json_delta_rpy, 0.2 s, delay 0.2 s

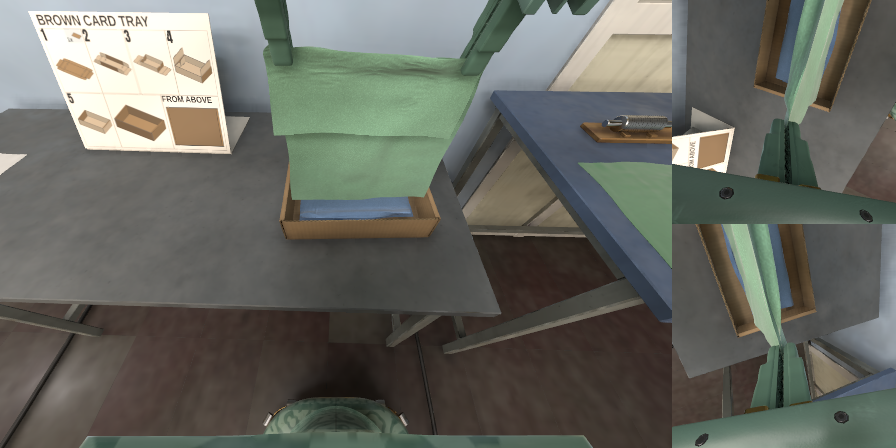R 525 -151 306, 34 2 -94, 94 2 34, 3. L 522 56 317, 33 1 -94, -94 -1 -33, 2. Base. Head 0 54. Camera 237 0 399, 58 0 -81, 0 -100 0

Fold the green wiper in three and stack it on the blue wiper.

{"right": {"position": {"x": -1.3, "y": 0.2, "z": -16.1}, "grip": 0.00}, "left": {"position": {"x": -0.2, "y": -0.5, "z": -17.3}, "grip": 0.00}}
